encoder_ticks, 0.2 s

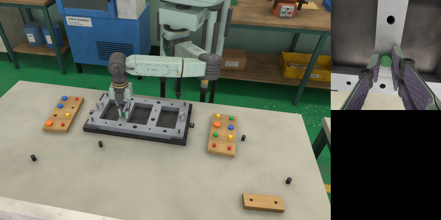R joints -53 101 80 112 76 94 96, 671 -34 57, 0 0 -100, -39 92 0, 18. Torso joints 571. Base. Camera 1337 519 806, -67 -35 -66, -47 88 1
1441,3202,2962,3325,2909,3121,3146,18,571,0,0,2048

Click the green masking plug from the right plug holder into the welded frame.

1441,3204,2959,3324,2907,3123,3146,28,572,0,0,2048
